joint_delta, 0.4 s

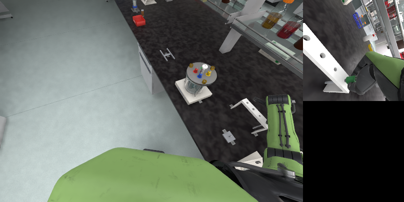R joints 17 46 63 -76 40, 418 -648 962, -38 -21 -90, 49 -87 0, 6, tips 15 30 124, 16 59 125, 6 44 68, -10 41 60. Torso joints 851. Base. Camera 115 8 1589, 48 6 -87, 13 -99 0

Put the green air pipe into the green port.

R557527537362518494t501517495i503482493m500500496r500501497 B500500500
